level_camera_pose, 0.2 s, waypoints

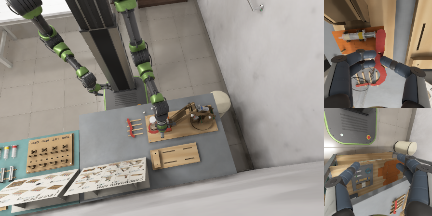R -444 1263 637, 45 87 21, 82 -49 29, 84, tips 0 -51 146, 12 50 147, -12 50 147. L -11 1195 320, 3 100 4, 1 4 -100, 8, tips 0 13 129, 12 -12 131, -12 -12 131. Base. Camera 2096, -1 93 37, 100 1 0
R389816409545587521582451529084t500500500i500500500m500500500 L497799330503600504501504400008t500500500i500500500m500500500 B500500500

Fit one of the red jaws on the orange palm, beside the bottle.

Rt500499500m500501500 L498800330503600501497501400000t500496498i500504498m500503498
